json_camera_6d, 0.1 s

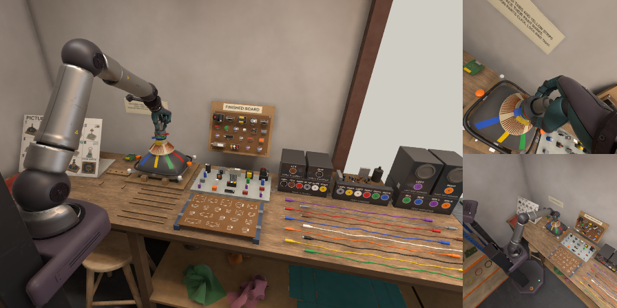R -348 -121 1193, -4 89 44, 16 -43 89, 40, tips 11 16 124, 24 71 125, 6 71 123, -10 43 56, -22 42 51. Base. Camera 708, 3 -89 -46
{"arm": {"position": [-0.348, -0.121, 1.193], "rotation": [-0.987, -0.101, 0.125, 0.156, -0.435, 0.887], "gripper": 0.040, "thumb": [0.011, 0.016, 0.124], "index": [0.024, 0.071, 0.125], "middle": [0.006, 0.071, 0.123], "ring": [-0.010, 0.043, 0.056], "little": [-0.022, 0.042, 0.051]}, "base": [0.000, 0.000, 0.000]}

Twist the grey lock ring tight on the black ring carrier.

{"arm": {"position": [-0.348, -0.120, 1.193], "rotation": [-0.988, -0.098, 0.119, 0.150, -0.428, 0.891], "gripper": 0.027, "thumb": [0.011, 0.022, 0.123], "index": [0.024, 0.069, 0.124], "middle": [0.006, 0.068, 0.123], "ring": [-0.010, 0.043, 0.055], "little": [-0.022, 0.042, 0.051]}, "base": [0.000, 0.000, 0.000]}
